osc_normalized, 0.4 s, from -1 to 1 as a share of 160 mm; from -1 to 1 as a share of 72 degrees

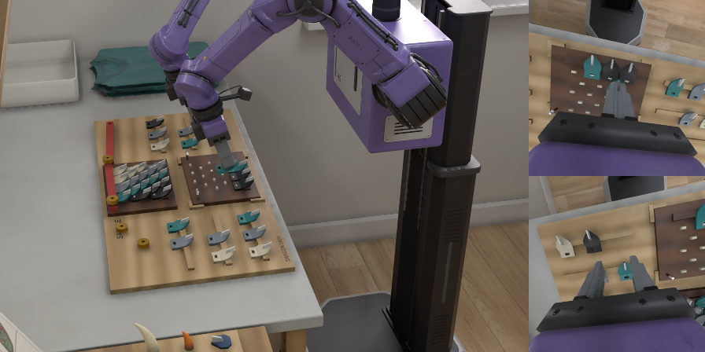R 439 -193 74, -29 1 -96, 1 100 0, 46. L 410 34 81, -29 1 -96, 1 100 0, 2. Base. Camera 708 1709 1044, -19 -84 -51, -98 22 0

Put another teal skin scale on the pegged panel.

[0.082, -0.211, -0.109, 0.000, 0.000, 0.000, 0.01, -0.046, -0.138, -0.132, 0.000, 0.000, 0.000, 1.00, 0.000, 0.000, 0.000]
